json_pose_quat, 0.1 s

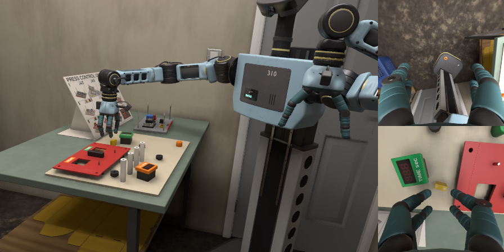R 501 -437 869, 0 0 -100, 68 73 0, 35, tips 18 -25 131, 19 25 131, -19 25 131, -19 -25 131. L 301 300 1091, 0 0 -100, 48 -88 0, 112, tips 19 66 131, 19 -66 131, -19 -66 131, -19 66 131. Base. Camera 896 601 1237, -59 -76 -28, -80 59 9
{"right": {"position": [0.501, -0.437, 0.869], "rotation": [0.000, -0.366, -0.931, 0.000], "gripper": 0.035, "thumb": [0.018, -0.025, 0.131], "index": [0.019, 0.025, 0.131], "middle": [-0.019, 0.025, 0.131], "ring": [-0.019, -0.025, 0.131]}, "left": {"position": [0.301, 0.300, 1.091], "rotation": [0.001, 0.969, 0.246, -0.001], "gripper": 0.112, "thumb": [0.019, 0.066, 0.131], "index": [0.019, -0.066, 0.131], "middle": [-0.019, -0.066, 0.131], "ring": [-0.019, 0.066, 0.131]}, "base": [0.000, 0.000, 0.000]}

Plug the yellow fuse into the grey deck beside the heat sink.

{"right": {"position": [0.500, -0.438, 0.849], "rotation": [0.001, -0.374, -0.927, 0.000], "index": [0.019, 0.026, 0.131]}, "left": {"position": [0.301, 0.300, 1.092]}}
